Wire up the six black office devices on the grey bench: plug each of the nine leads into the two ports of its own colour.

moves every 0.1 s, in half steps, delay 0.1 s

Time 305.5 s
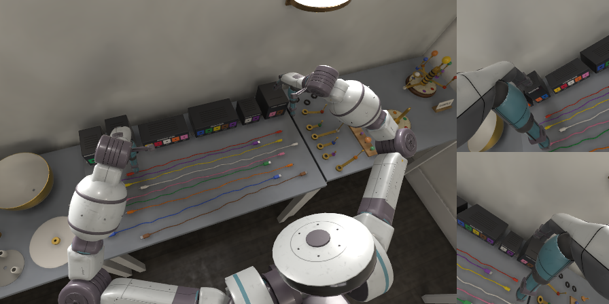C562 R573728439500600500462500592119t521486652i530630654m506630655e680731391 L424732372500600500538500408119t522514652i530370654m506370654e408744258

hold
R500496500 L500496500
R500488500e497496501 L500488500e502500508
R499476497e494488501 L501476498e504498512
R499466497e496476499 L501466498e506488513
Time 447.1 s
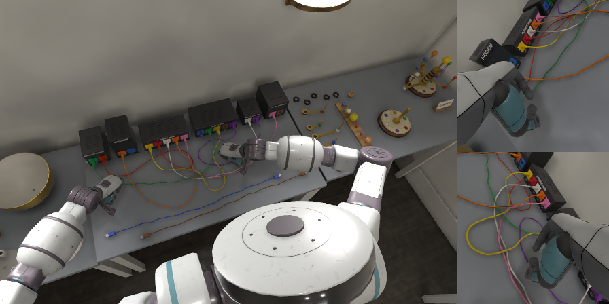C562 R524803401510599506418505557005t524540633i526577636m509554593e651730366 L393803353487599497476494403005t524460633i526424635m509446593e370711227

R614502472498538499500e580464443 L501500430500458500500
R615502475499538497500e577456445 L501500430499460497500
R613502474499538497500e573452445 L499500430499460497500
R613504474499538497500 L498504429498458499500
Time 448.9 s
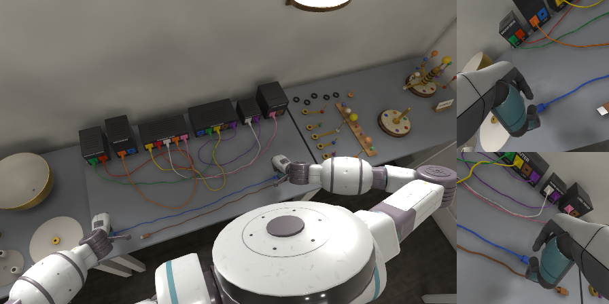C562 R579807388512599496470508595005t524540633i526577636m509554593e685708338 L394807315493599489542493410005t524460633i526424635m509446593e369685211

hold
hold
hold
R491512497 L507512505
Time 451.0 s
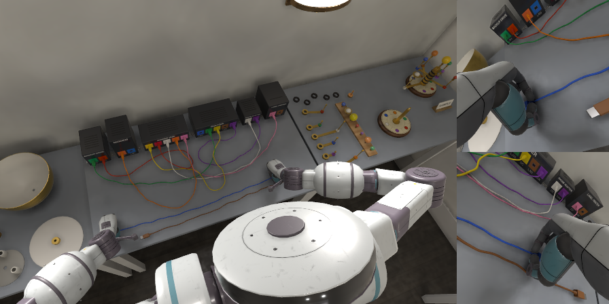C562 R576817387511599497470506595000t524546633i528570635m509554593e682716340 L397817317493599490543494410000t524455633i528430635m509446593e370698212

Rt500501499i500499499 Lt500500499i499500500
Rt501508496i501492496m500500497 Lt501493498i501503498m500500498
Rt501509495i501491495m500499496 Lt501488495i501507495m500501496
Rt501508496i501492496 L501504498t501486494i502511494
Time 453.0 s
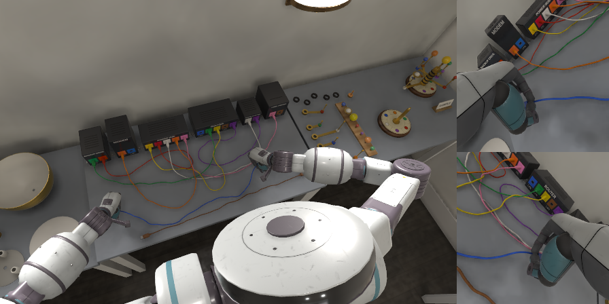C562 R552805398510599502437505578000t524548633i527568635m509554586e672721350 L398806339490599495506495400000t524452633i527432635m509445582e370703217

R415496542501462504500m500500501e445514553 L504496578503540499500m500501504
R415496542501460503500 L503496580504542499500m500500504
R416500540501460503500 L506500579503542499500m500500503
R415496542501462504500 L503496580503540499500
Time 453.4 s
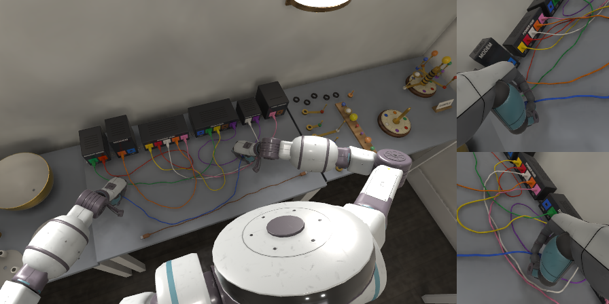C562 R534805407507600505418503558000t524548633i527568635m509554587e660724362 L399805356491600499477497403000t524452633i528432635m509446585e370713227

R415496542501462504500m500500501 L504496578503540499500
R417496543501460504500 L504496578503540499500
R415496542501460503500 L506496579503542499500
R414496544501462503500 L505496580504540499500
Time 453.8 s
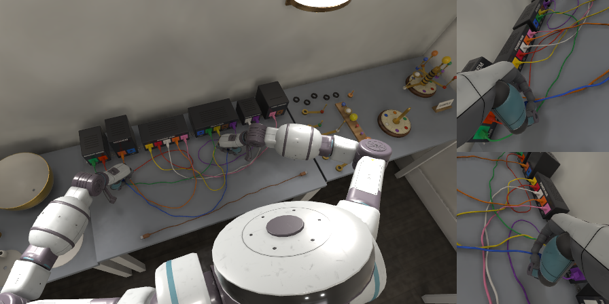C562 R516804416503600507405501532000t524548633i527568635m509554587e646725373 L400804372492600503450499413000t524452633i528432635m509446587e371722242

R415498542501462503500 L504498578504540499500
R419498541501462503500 L505500576503540499500
R427508533501466503500e418504533 L511508570502536501500e527528590
R437520527501472503500 L517518561502530501500e529524580
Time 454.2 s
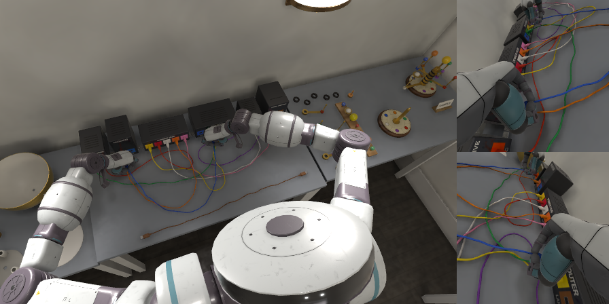C562 R499803425499600508400499506000t524548633i527568635m509554588e628726382 L401804389494600507428501431000t524452633i528432635m509446587e376731260

R454526516501480503500 L517524542502522501500e524522559
R469522508501486503500 L516524527502514501500
R487514502 L511516512
R496502501 Lm500500501
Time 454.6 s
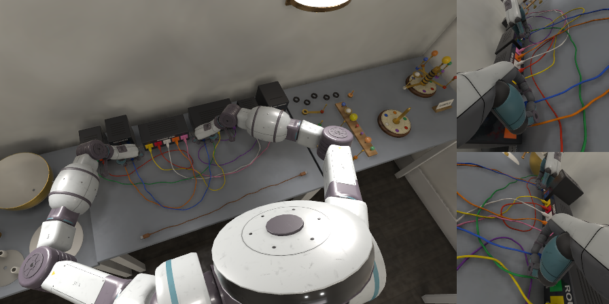C562 R488808429497600508401497490000t524548633i527568635m509554588e615728386 L405809399496600509417502445000t524452633i528432635m509446587e381735273

L499498497500500500500m499500500
Rm500500499 L499502497m500500499
Rm500501498 Lm500500498
hold
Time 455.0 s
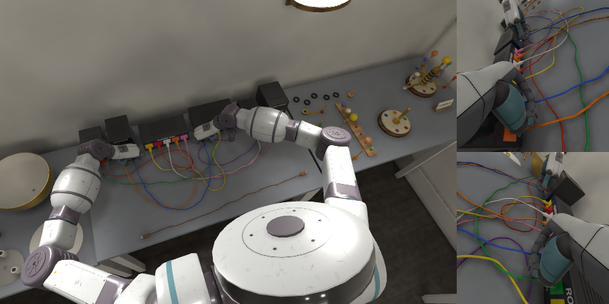C562 R488808429496600508401497489000t524548633i527568635m509554588e615729386 L405809399496599509416502445000t524452633i528432635m508445587e381736273

Rm500500498 L500500500
hold
R502500501
hold
hold
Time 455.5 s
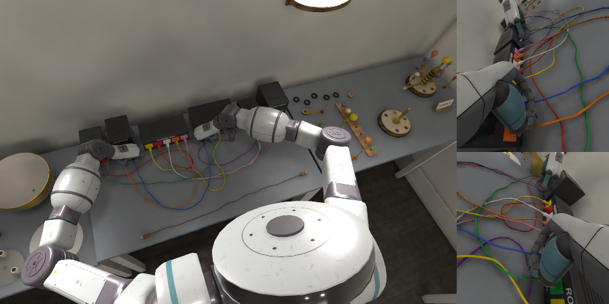C562 R488808429496600508401497489000t524548633i527568635m509554585e615729386 L405809399496599509416502445000t524452633i528432635m509446585e382736274

hold
R497500508 L495500507497500497500
R497500516499500502500 L493502513496500492500
R493500519 L494502517496500492500
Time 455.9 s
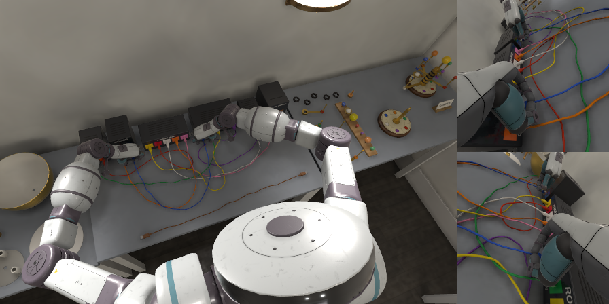C562 R488808430496600508401497489000t524548633i527568635m509554585e614729386 L405809400497600508416502445000t524452633i528432635m509446585e382736274

R495500515499500502500 L495502515
R494498511500498500500 L497498514500502500500
R497498508500494500500 L497498509500504500500
R498498506502490501500 L497498508500508500500
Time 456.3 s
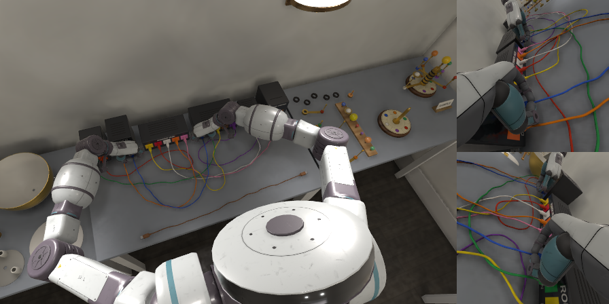C562 R487808432495600508401496488000t524547633i527568635m509554585e612730386 L404809403500600507416504446000t524452633i528432635m509446585e384737278

R499500508502488501500 L497500509500512500500
R497500508500488500500 L497500509500514500500
R497502509498490499500m500500501 L497502508499512502500t500497499
Rt500504498i501496498 Lm500500501
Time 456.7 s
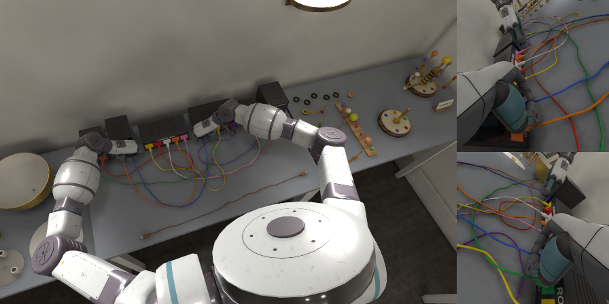C562 R486808433494600508402496480000t525547633i527568635m509554585e610730386 L404809404501600507412504453000t525452633i528432635m509446585e385737282

hold
Rt500505498i501495498 L499500504500502500500m500500502
Rt500506498
Ri501494497m500500499
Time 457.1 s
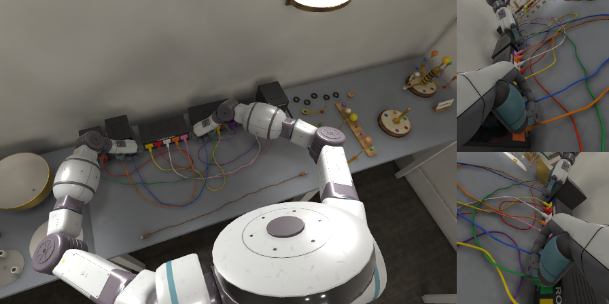C562 R486808434494600507402496479000t525547633i528568635m509554586e609730386 L403809404500600507411504455000t525452633i528432635m509446587e385737283

Ri501495497
R499500504503498497500t500503499i501497499 L501500504501500504500
R498500506505496493500m500500501 L500500506499502510500
R497500508505496491500 L499500508500504513500
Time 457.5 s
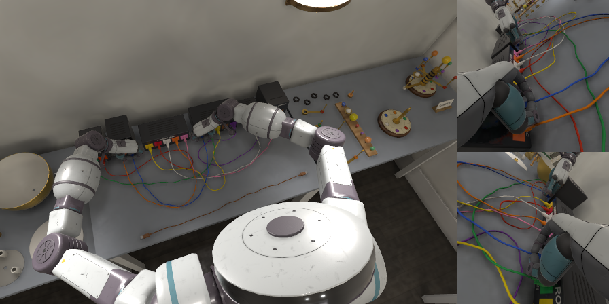C562 R486808434495600509403497478000t525547633i528568636m509554585e609730387 L403809404499600507411502455000t525452633i528432635m509446587e385737283

R497500508505496491500 L499498508499506515500
R497500509505496491500t499505498i500496498m500500501 L499500510499506515500
R495500513505496491500 L497500514500504513500
R494502517505496491500t499506497i500495497 L496500518500502511500t499495498i501505498m500500499
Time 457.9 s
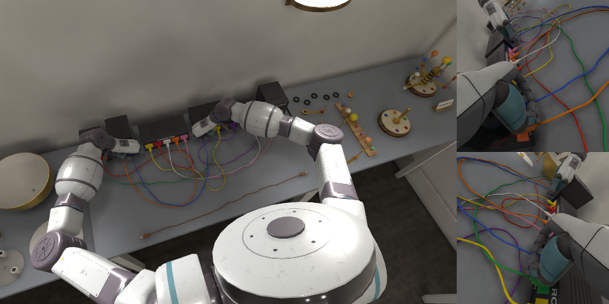C562 R486808434501599512403504475000t526547633i528568636m509554586e607728388 L403809404489599507409493459000t526453633i528432635m509446587e385735285

R492500523e477484511 L495500520501502509500
R491500526502498494500t498504498i500497498m500500499 L494502523500502506500t498494497i500506497
R492500529504498495500 L493502525500502506500
Rm500500501 L495502520t498493497i501507496m500500498
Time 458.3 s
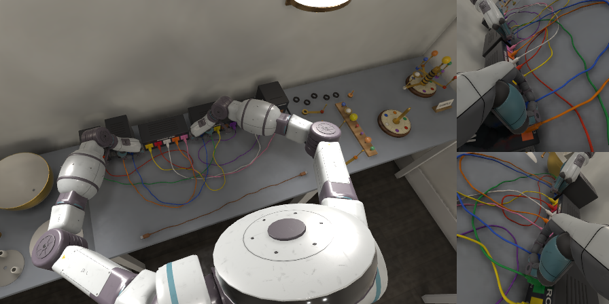C562 R485808436505599514404508472000t527547633i527568635m509554586e603726390 L403809406484598507409488460000t527453633i528432635m509446586e385734286

hold
Rt498506498i501496498m500500501 Lt498491496i501508496m500500498
hold
Rt498507497i501495497m500500499 Lt498491495i501509495m500500498
R497502514 L493502513
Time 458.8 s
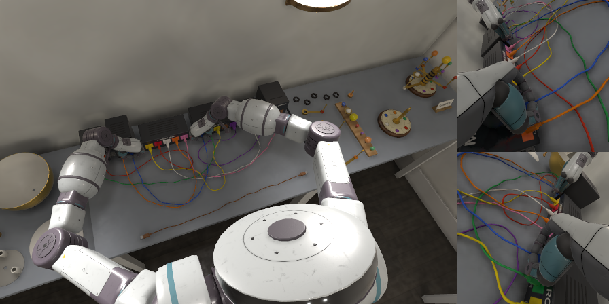C562 R486808436505599515404509472000t527547633i528568635m509554587e603726390 L403809406483598507409487461000t527453633i527432636m509446584e386734287

R500502506t498508497i501493497m500500498 L496502505t499489495i502510494
R503502499 L498502499
R504502495t498508496i501492495m500501498 L501502496i502511494m500499498e494492494
R504504495 L501502496t499488494i502511493
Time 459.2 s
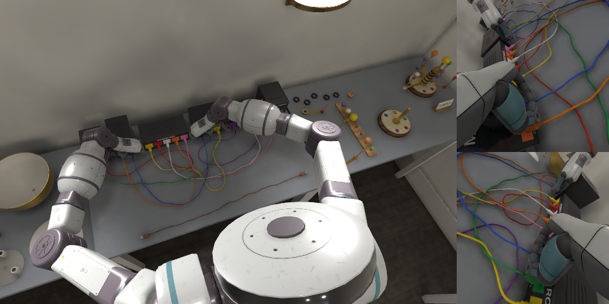C562 R486808436505599516404509472000t527548633i528568636m509554585e604725390 L403809406483598508409487461000t527452633i527432636m509446583e385734286

R503502497498500499500
Rt499506498i501494497 Lt500490495i502510494m500500498
R501502498 Lt500490495i502511494
R500500500t500505498i501495497m500499501 Lt501488494i503512493
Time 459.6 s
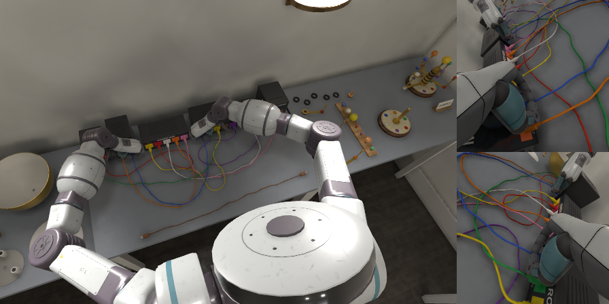C562 R486808435505599515404509473000t525548633i527568636m509555584e604725389 L403809405483598507409487460000t525452633i527433636m509445581e384733285

Rt500503498i501496498m500499502
Lm500499499
L501500498
Rm500500501
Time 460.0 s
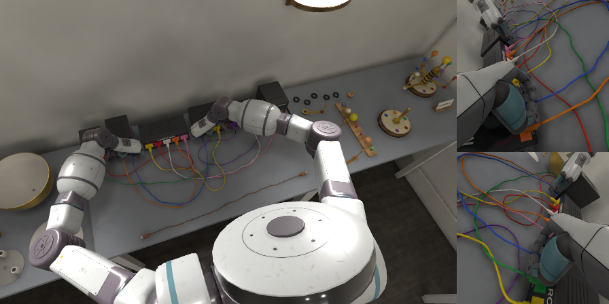C562 R486808435505599515404509473000t525548633i528568636m509554586e604725389 L403809405483598507409487460000t525452633i533435634m509444579e384733285

Rt500502499i500498499m500500502 Lt500491495i496507496m500501502
Rt499497500i499503500m500500504 Lt499499498i495498499m500502508
Rt499493500i499507500m500500506 Lt499506500i495491501m500500509
Ri499508500m500499504 Lt500508501i497490501m500501512
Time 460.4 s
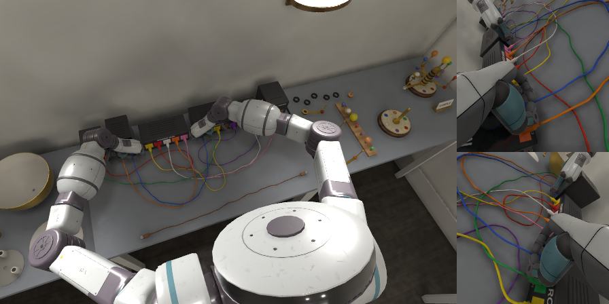C562 R486808435505599515404509472000t524546633i527569635m509554589e604725389 L403809405483598507409487460000t524453633i529433635m509446583e384733285

Rt500494501m500500503 Lt500509501i497490501m500500507
Rt500498500 Lt500504500i498496500m500501505
hold
Li500501500
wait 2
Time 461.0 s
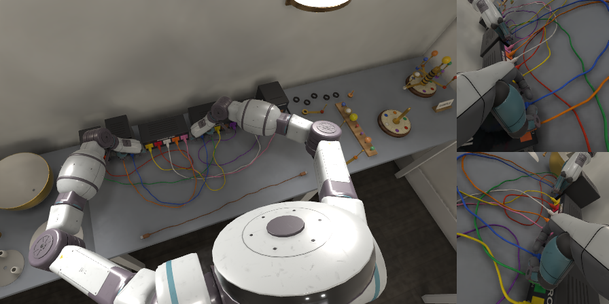C562 R486808435505599515404509472004t524540633i526577636m509554593e604725389 L403809405483598507409487460005t524460633i526423635m509446593e384733285

R503488492500502500500 L503488492
R509474482500504500500 L506474483500496500500
R522468468502514501500 L509468467500486500500
R539474456502524501500 L515474452501476498500
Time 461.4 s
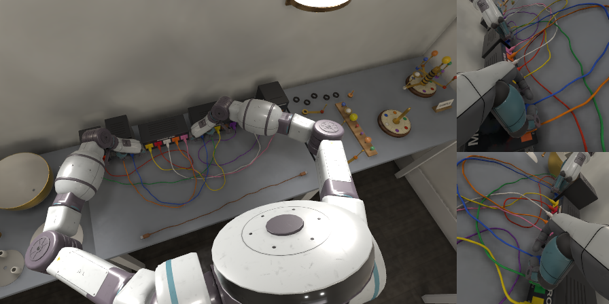C562 R487805433506599515404509475004t524540633i526577636m509554593e606724390 L403806403482598507410487458005t524460633i526424635m509446593e383732283

R561484454499532502500 L519484441501468498500
R582490459499534502500e599484472 L520488437503464499500
R599498465499536502500e608484464 L522496431503464499500
R604500469499536502500e606486457 L521498429501462496500
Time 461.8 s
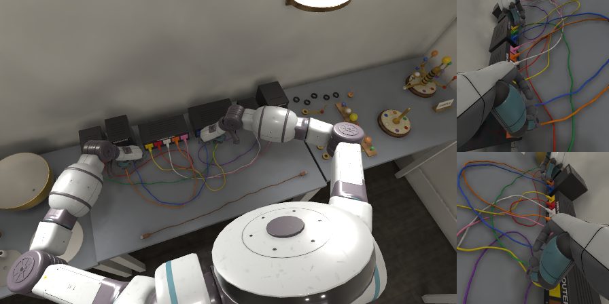C562 R501802424509599514400509497004t524540633i526577636m509554593e623721386 L407802391481598504422488439005t524460633i526424635m509446593e377729269

R607504468497534501500e604488452 L522502427501462496500
R607500472497534501500 L520500431501462498500
R608502470497534501500 L521504429501462498500
R607502472500534500500 L521502429501462498500
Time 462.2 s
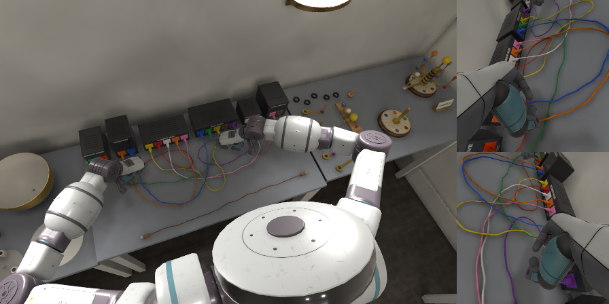C562 R523802418510599511403508522004t524540633i526577636m509554593e645718376 L412802376482598500441489420005t524460633i526424635m509446593e373725252

R607500472500534500500 L521500429501462498500
R607502472500534500500 L521502429501462498500
R608502470499534502500 L521502429501462498500
R608502470500534500500 L521502429501462498500
